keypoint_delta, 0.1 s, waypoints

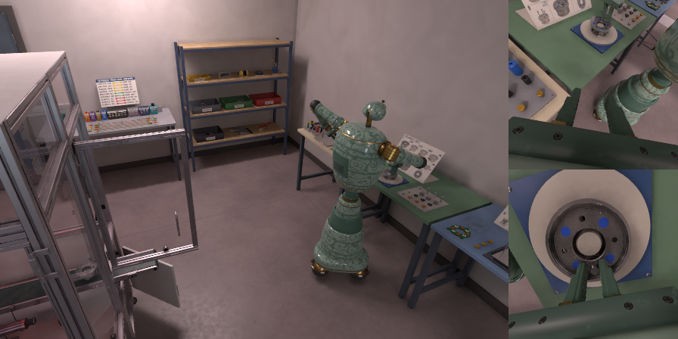R 1173 1276 2214, 0 100 0, 93 0 38, 20. L 765 1119 2535, 62 65 -45, -59 0 -81, 40. Base. Camera 2198, 0 49 87, 100 0 0

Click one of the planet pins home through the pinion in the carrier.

R500501499518499510481499494 L500500501501498498502499497 B500500500
